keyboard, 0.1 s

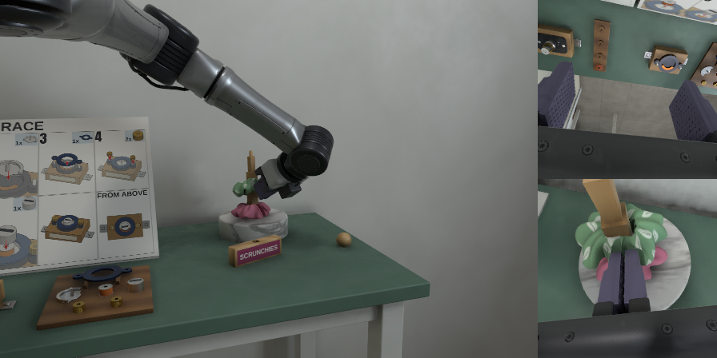R -15 192 904, -55 56 62, 74 0 67, 2. L -639 -35 638, 0 100 0, 95 0 30, 94. Camera 298, 0 18 98, 100 1 0

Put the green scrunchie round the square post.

R> a1 f1 x2
